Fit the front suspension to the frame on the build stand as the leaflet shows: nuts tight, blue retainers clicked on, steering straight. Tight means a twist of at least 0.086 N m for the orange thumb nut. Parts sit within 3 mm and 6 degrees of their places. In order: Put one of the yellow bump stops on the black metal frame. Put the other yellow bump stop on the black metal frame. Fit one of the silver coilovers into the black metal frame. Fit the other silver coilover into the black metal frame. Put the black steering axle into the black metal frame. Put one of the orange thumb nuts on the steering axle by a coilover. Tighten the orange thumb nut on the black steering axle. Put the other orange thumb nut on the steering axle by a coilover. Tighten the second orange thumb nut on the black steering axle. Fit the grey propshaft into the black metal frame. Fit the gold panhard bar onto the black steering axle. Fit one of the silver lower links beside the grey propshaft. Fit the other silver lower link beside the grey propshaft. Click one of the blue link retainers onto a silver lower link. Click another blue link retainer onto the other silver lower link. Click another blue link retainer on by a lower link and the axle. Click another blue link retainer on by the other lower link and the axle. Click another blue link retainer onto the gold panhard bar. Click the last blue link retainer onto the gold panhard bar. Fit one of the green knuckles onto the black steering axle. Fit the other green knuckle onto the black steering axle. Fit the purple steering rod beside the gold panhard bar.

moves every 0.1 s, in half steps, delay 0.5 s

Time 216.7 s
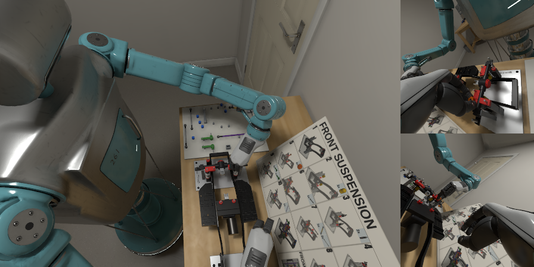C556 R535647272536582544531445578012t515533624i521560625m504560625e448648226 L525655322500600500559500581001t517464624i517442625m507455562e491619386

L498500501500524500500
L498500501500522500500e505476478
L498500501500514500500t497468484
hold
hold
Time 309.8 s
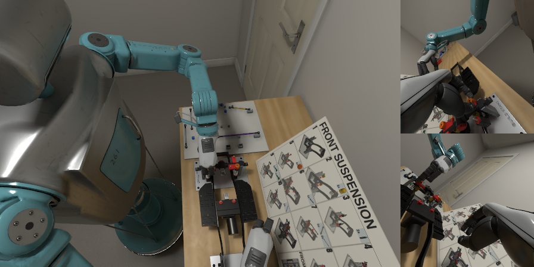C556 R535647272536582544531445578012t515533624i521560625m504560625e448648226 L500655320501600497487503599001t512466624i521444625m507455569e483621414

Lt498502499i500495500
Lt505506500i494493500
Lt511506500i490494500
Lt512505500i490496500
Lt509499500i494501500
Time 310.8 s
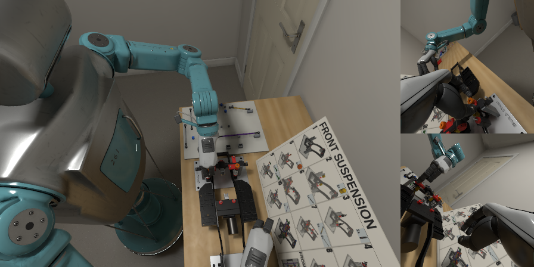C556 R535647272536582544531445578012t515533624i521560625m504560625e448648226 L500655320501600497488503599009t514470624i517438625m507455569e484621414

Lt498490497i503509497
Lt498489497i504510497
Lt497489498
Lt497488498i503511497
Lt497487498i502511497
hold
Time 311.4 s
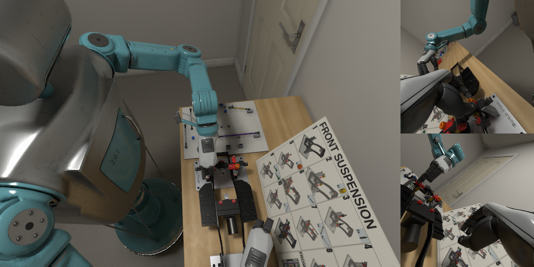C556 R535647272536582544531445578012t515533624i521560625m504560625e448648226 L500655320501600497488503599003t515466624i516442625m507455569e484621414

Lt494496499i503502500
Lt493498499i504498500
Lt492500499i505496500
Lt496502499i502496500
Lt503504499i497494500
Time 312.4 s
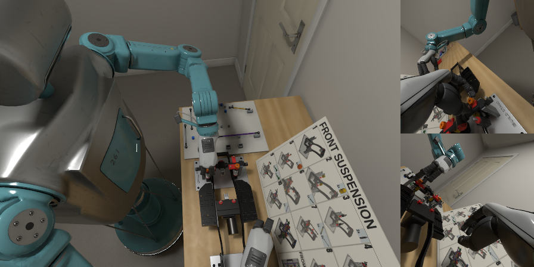C556 R535647272536582544531445578012t515533624i521560625m504560625e448648226 L500655320501600497488503599001t503465624i527443625m507455569e484621414

Lt501488498i502512498
Lt498490498
Li502509497
hold
Lt497490497i502509496
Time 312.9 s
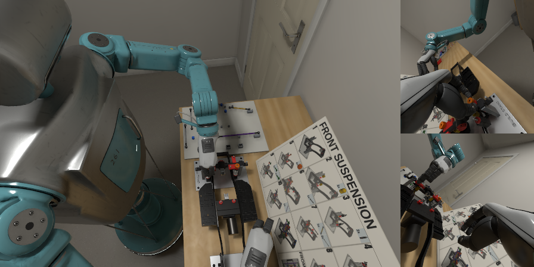C556 R535647272536582544531445578012t515533624i521560625m504560625e448648226 L500656320501600497488503599006t516468624i516440624m507455569e483621414

Lt497489497
Li503510497
Lt497488497
Li502510497
Lt497488497i501510497
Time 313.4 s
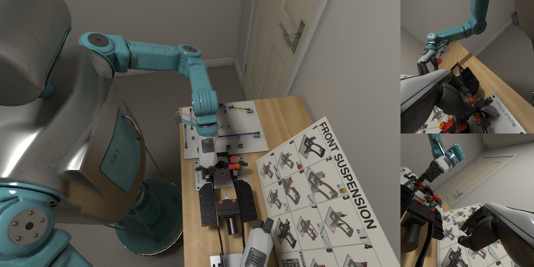C556 R535647272536582544531445578012t515533624i521560625m504560625e448648226 L500656320501600497488503599003t516467624i517443625m507455569e484621414

Lt493499500i503499500
Lt491501499i504497500
L504500498t493502499i503495500
Lt499503499i499495500
Lt506504500i495495500
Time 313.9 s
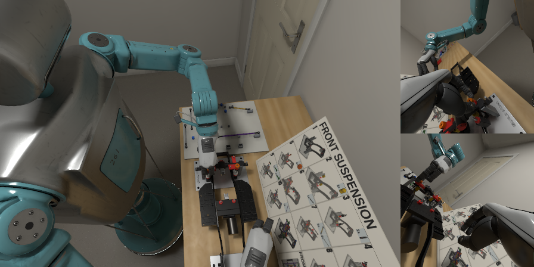C556 R535647272536582544531445578012t515533624i521560625m504560625e448648226 L500655320501600497487503599001t514466624i521444625m507455569e483621414

Lt509504500i491497500
Lt509501500
Lt506497499i496503499
Lt503492499i500509499
Lt501488498i501512498
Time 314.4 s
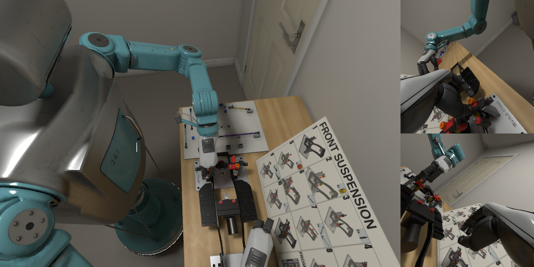C556 R535647272536582544531445578012t515533624i521560625m504560625e448648226 L500656320501600497488503599006t507468624i524440625m507455569e484621414

Lt498489498i501511498
hold
hold
Lt498491497i502509497
Lt498490497
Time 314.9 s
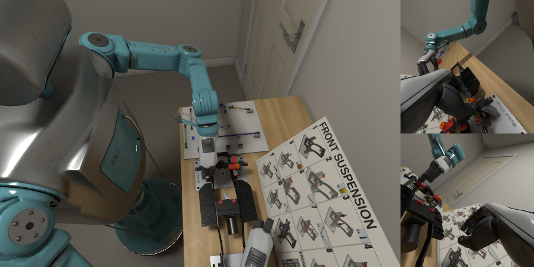C556 R535647272536582544531445578012t515533624i521560625m504560625e448648226 L500655320501600497488503599004t517467623i516441625m507455569e484621414

hold
Lt498490497i503509496
hold
Li502509497
Lt496499500i501499500
Lt495502500i502496500
Lt495503500i502495500
Lt497503499i500496500
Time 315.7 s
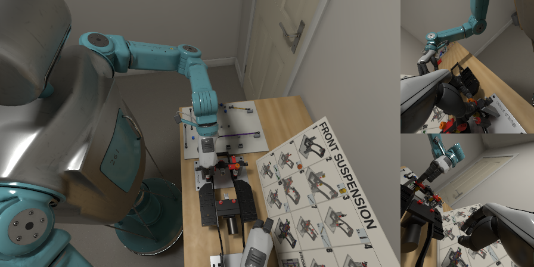C556 R535647272536582544531445578012t515533624i521560625m504560625e448648226 L500655320501600497488503599003t515466624i518443625m507455569e484621414

Lt502503500i497497501
Lt505502500i495498500
Lt506501500i495499500
Lt504498500i497502500
Lt502493499i499506499
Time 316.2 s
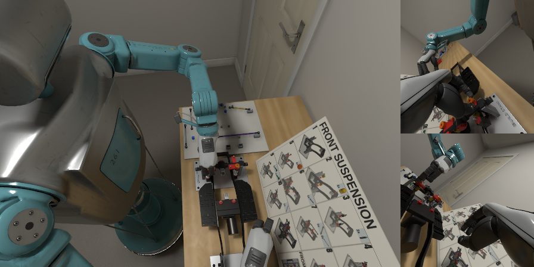C556 R535647272536582544531445578012t515533624i521560625m504560625e448648226 L500655320501600497487503599006t511468624i521440624m507455569e484621414

Lt501489498i501511498
Lt501488497i502512497
Lt498490498
hold
hold
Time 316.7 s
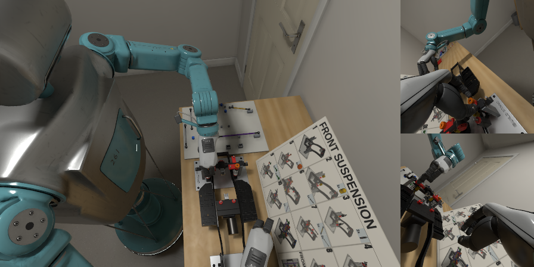C556 R535647272536582544531445578012t515533624i521560625m504560625e448648226 L500655320501600497488503599010t516471624i516437625m507455569e484621414

hold
Li502509497
Lt498490497
hold
L500500500
hold
Lt500494498i501505498
Lt498501499i501499499
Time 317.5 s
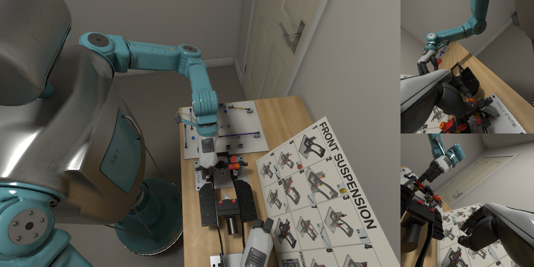C556 R535647272536582544531445578012t515533624i521560625m504560625e448648226 L500655320501600497488503599003t516466624i517442625m507455569e484621414

Lt497505500i501495500
Lt498504500
Lt499503500i499496500
L500500500t501501500i498498500
Lt503501500
Lt500499500i501500500
Lt501500500i499500500m500501503
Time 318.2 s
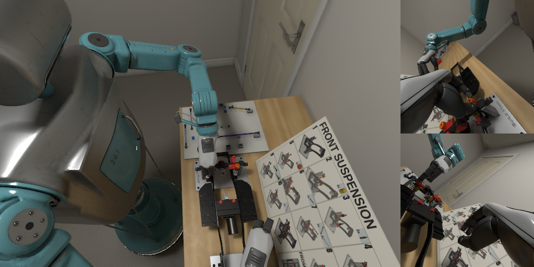C556 R535647272536582544531445578012t515533624i521560625m504560625e448648226 L500655320501600497487503599005t514468624i518441624m507455569e484621414

Li498499501m500501504
Lm500501504
L500500500503496501500i499499500
L503500501505488502500
L503498501505478502500
L500498500504466503500
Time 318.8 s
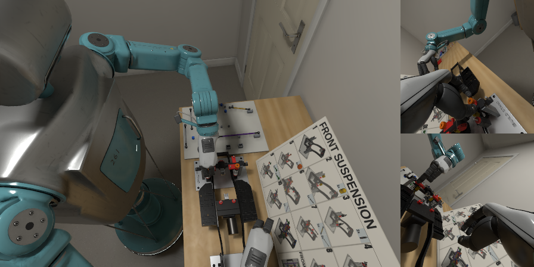C556 R535647272536582544531445578012t515533624i521560625m504560625e448648226 L500655320501600497488503599009t514470624i518437625m507455570e484621414

L500500500501458502500
L500500500500456500500
L500500500500456500500
L500500500500456500500
L500500500502464499500
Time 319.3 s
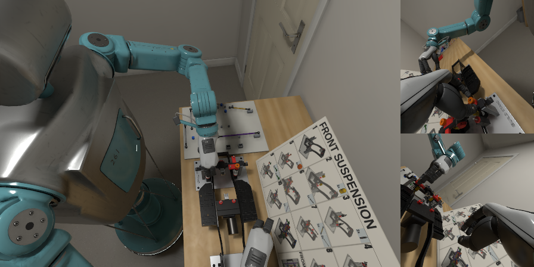C556 R535647272536582544531445578012t515533624i521560625m504560625e448648226 L501655320500600500479500598010t515471624i516436625m507456574e484621414

hold
L499500498499496498500
hold
L500500500
hold
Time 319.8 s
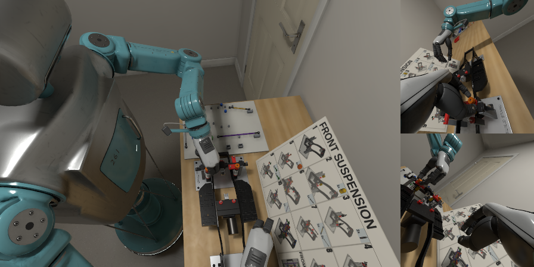C556 R535647272536582544531445578012t515533624i521560625m504560625e448648226 L501655320499600500443500582010t515471624i516436625m507456574e483624411

hold
hold
Lt500496500i500503500
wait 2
Lt500497500i500503500
Lt500502500i500503500
Lt500502500i500503500
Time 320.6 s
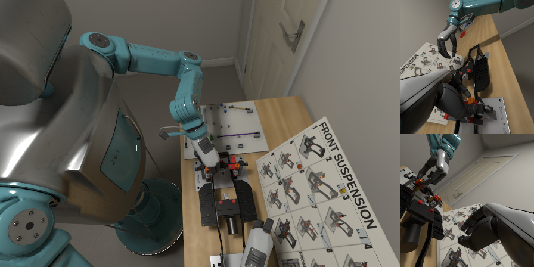C556 R535647272536582544531445578012t515533624i521560625m504560625e448648226 L501655320500600500437500578010t515471624i516436625m507456574e483625410

Lt501495499i501504499
Lt502481494i503516494m500500498
Lt503474490i504522490m500500497
Li504522490
Lt503476490i503523489m500500497
Lt504476490m500500497
Lt505475490i505524489m500500497
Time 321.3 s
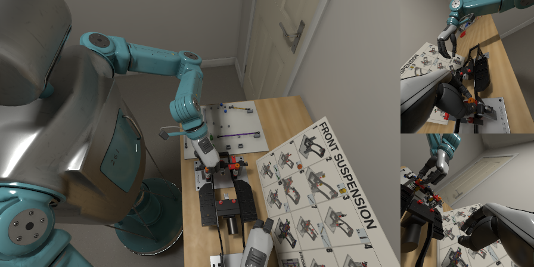C556 R535647272536582544531445578012t515533624i521560625m504560625e448648226 L501655320500600500437500578004t515467624i516441625m507456574e483625410

Lm500500497
Lt505474489i504525488m500500497
Lt505473488i505525488m500500497
L500500500500506500500t505472488m500500497
L500500500500516500500t506471486i506527486m500500497
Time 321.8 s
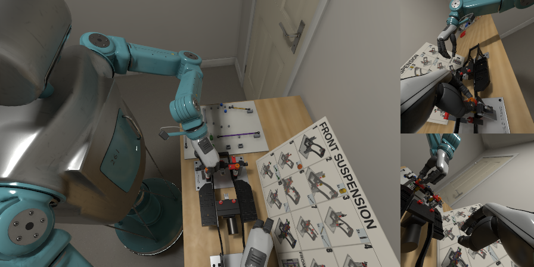C556 R535647272536582544531445578012t515533624i521560625m504560625e448648226 L501655320500600500437500578000t514465623i518442625m507456569e483625410

L501500502501522502500t506469485i506529484m500499498e503484512
L500500500501522502500t506468485i506530484m500499498
L500500500500522500500
L500500500500524500500
L500500500500524500500
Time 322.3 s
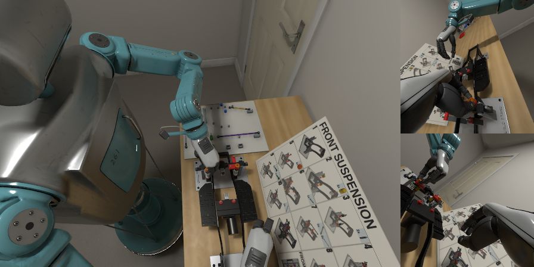C556 R535647272536582544531445578012t515533624i521560625m504560625e448648226 L500655320500600500440500580001t514465624i516442624m507456565e483625410

L500500500500524500500
L500500500500518500500
hold
L497500499t500469485
hold
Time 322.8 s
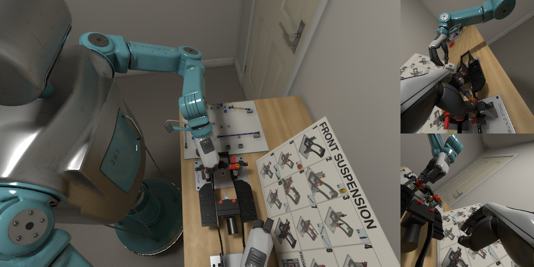C556 R535647272536582544531445578012t515533624i521560625m504560625e448648226 L501655320500600500458500591001t517464624i516442624m507455563e484622413

hold
hold
hold
L500500500500510500500
L500500500500518500500
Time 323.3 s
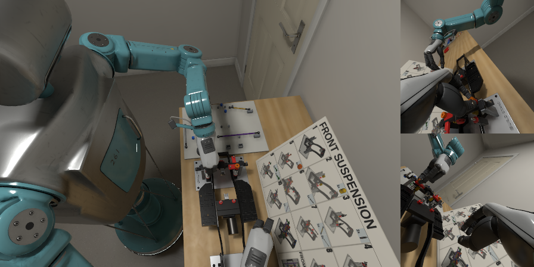C556 R535647272536582544531445578012t515533624i521560625m504560625e448648226 L501655320500600500467500594000t518464624i516442624m507455562e484621413

L500500500500520500500
L500500500500520500500
L500500500500520500500
L497500499500520500500
L497500499501520502500
L500500500501520502500
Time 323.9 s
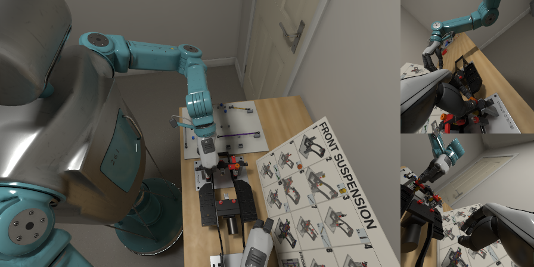C556 R535647272536582544531445578012t515533624i521560625m504560625e448648226 L501655320500600500473500596000t518464624i516442624m507455562e484620414

Lt499469485i506531483
L498498501500504500500
hold
hold
hold
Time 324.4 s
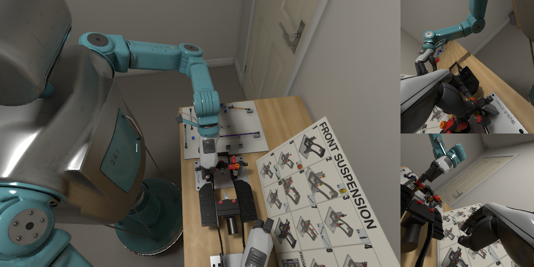C556 R535647272536582544531445578012t515533624i521560625m504560625e448648226 L501655320500600501491499600000t518464624i516442624m507455562e485619413

hold
hold
L499500498500510500500
L499500498500520500500
L500500500500526500500
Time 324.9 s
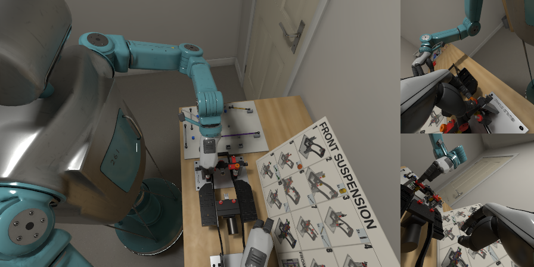C556 R535647272536582544531445578012t515533624i521560625m504560625e448648226 L501655320500600501496499600000t517464624i516442625m507455562e485619413

L500500500500526500500
L500500500500524500500
L500500500500522500500
L500500500500514500500
hold
hold
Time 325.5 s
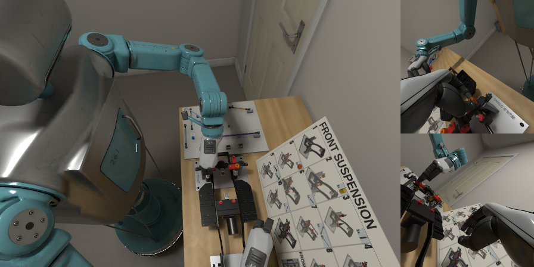C556 R535647272536582544531445578012t515533624i521560625m504560625e448648226 L501655320500600501507499600000t517464624i516442625m507455562e486618411

hold
hold
hold
hold
Lt499484494i503517493
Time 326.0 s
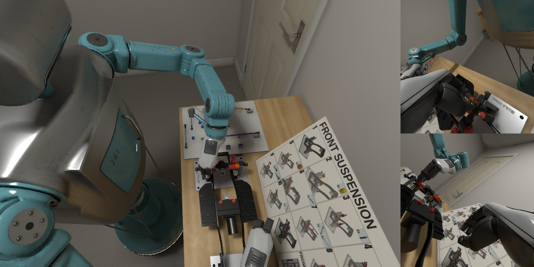C556 R535647272536582544531445578012t515533624i521560625m504560625e448648226 L501655320500600500522500598001t517464624i516442625m507455562e487618409

Lt500501500i500501500
Li500499500
Lt500501500i500499500
L498500501t499501500i500498500
Lt499502500i500498500
L500500500t499503500i500497500
hold
Lt499503500m500501505
Li499499500m500502507
Lm499501509
hold
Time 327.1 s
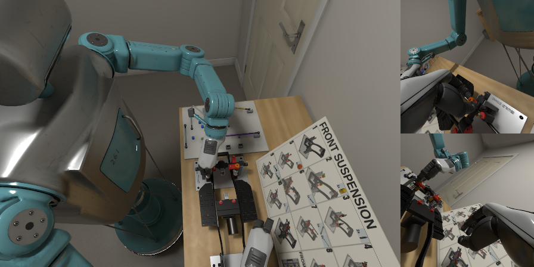C556 R535647272536582544531445578012t515533624i521560625m504560625e448648226 L500655320500600501522499598005t517467624i516439625m507455562e487618410

Lm500500505
Lm500500502
Lm500500502
Li500499500
hold
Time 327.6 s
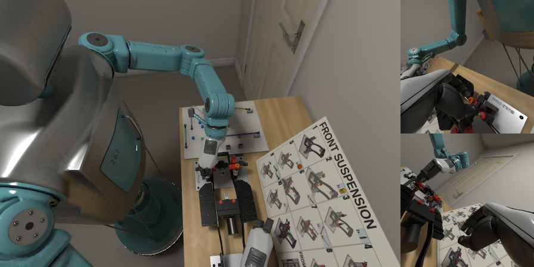C556 R535647272536582544531445578012t515533624i521560625m504560625e448648226 L501655320500600501522499598009t516471624i516436625m507457569e487618410

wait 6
L500500500498492501500
L500500500498484501500
L500500500500470500500
L500500500500460500500
L500500500500456500500
L500500500500454500500
